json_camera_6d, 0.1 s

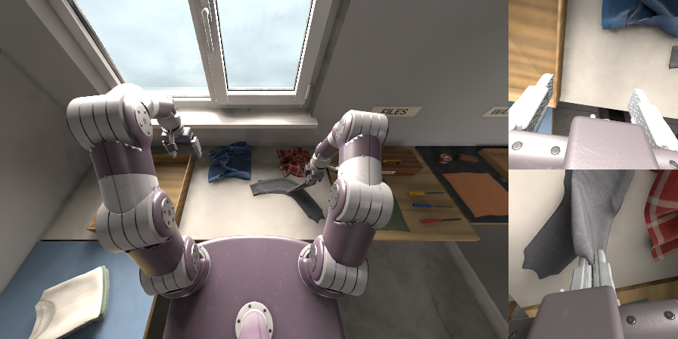R 277 59 848, -1 57 82, 8 -82 57, 5. L -279 -64 700, 0 57 82, 100 0 0, 94. Base. Head 0 55. Camera 1647, 0 -57 -82
{"right": {"position": [0.277, 0.059, 0.848], "rotation": [-0.996, -0.073, 0.044, 0.085, -0.816, 0.572], "gripper": 0.005}, "left": {"position": [-0.279, -0.064, 0.700], "rotation": [0.000, -0.818, 0.575, 1.000, -0.001, -0.001], "gripper": 0.094}, "base": [0.000, 0.000, 0.000], "head": [0.000, 0.958]}

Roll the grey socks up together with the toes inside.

{"right": {"position": [0.292, 0.103, 0.853], "rotation": [-0.987, -0.133, 0.092, 0.162, -0.808, 0.567], "gripper": 0.000}, "left": {"position": [-0.279, -0.064, 0.700], "rotation": [0.000, -0.818, 0.575, 1.000, -0.001, 0.000], "gripper": 0.094}, "base": [0.000, 0.000, 0.000], "head": [0.000, 0.958]}
